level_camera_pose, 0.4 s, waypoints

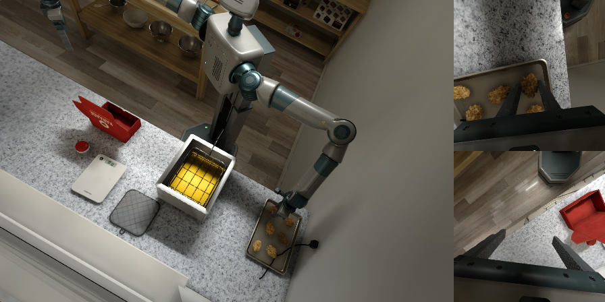R -596 876 976, -1 100 0, 37 1 -93, 128. L 517 1177 267, 0 100 0, 51 0 86, 46. Base. Camera 1214, 18 87 45, 98 -20 0
R351719494499600500537501407128 L629794317500600500551500586046 B500500500

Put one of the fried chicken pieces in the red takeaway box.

L604767320500600499560501580044
